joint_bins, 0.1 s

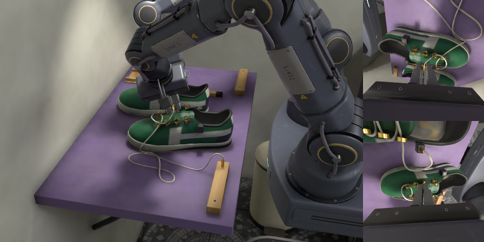R joints -24 44 -4 83 3 73 -78, 438 -3 110, -33 20 -92, -93 -22 28, 2. L joints -4 30 11 102 7 53 -61, 425 44 122, -12 -50 -86, 93 25 -27, 13. Torso joints 472. Base. Camera 210 913 645, 18 -82 -54, -98 -22 0

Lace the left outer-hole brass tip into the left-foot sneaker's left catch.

130 127 129 130 129 127 125 1 126 130 128 128 127 126 131 30 128 128 128 128
